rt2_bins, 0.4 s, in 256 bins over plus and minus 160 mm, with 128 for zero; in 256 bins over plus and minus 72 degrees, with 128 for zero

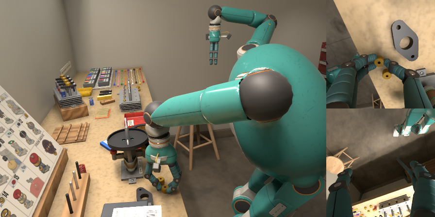R 247 -401 1081, 0 0 -100, 0 100 0, 126, tips 0 -75 146, 12 74 147, -12 74 147. L 323 410 869, -1 -2 -100, 100 7 -1, 14, tips 0 15 146, 12 -16 146, -12 -16 146. Base. Camera 125 1020 1374, 27 -89 -37, -96 -26 -6

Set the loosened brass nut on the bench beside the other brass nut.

0 128 128 128 128 128 128 0 128 128 128 128 128 128 128 128 128 128 128 130 128 128 128 197 128 137 128 128 119 128 128 120 128 128 128 128
